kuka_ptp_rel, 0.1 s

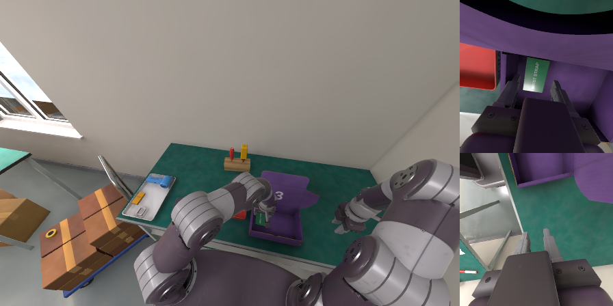R joints 33 21 25 107 0 26 -122, 355 -381 231, 0 -1 -100, 100 -1 0, 30. L joints -39 47 48 57 -13 22 50, 428 -85 64, 14 -1 -99, -2 -100 1, 65. Torso joints 803. Base. Head 12 44. Camera 24 14 903, 70 15 -70, 20 -98 0

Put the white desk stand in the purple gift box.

L: PTP_REL {A1 0.61, A2 -5.03, A3 1.46, A4 3.96, A5 -0.03, A6 -0.54, A7 -0.55}
